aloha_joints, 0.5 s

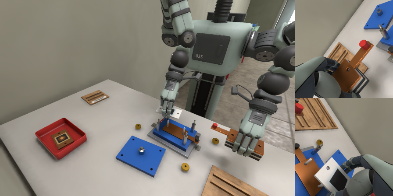R joints 142 -6 39 128 35 18 21, 437 -34 900, 2 -1 -100, 99 13 2, 52, tips 13 5 105, 20 70 106, 5 70 105, -8 35 47. L joints 141 36 24 134 32 25 -19, 444 213 886, 0 1 -100, -100 9 1, 50, tips 12 -7 104, 17 -70 105, 3 -70 105, -10 -70 102. Torso joints 683. Base. Camera 853 128 1239, -71 -45 -54, -55 84 2
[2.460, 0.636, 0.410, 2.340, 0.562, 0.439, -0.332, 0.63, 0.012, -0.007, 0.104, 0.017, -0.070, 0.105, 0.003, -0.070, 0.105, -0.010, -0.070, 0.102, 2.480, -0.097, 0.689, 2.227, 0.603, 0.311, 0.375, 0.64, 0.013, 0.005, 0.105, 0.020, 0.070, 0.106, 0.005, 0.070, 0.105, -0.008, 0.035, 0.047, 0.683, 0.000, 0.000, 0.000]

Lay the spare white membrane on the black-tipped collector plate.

[2.471, 0.634, 0.412, 2.344, 0.567, 0.433, -0.325, 0.44, 0.012, -0.031, 0.100, 0.017, -0.057, 0.104, 0.003, -0.062, 0.103, -0.011, -0.067, 0.102, 2.297, -0.235, 0.840, 2.065, 0.895, 0.252, 0.657, 0.46, 0.013, 0.017, 0.105, 0.020, 0.064, 0.105, 0.005, 0.064, 0.104, -0.008, 0.035, 0.047, 0.682, 0.000, 0.000, 0.000]
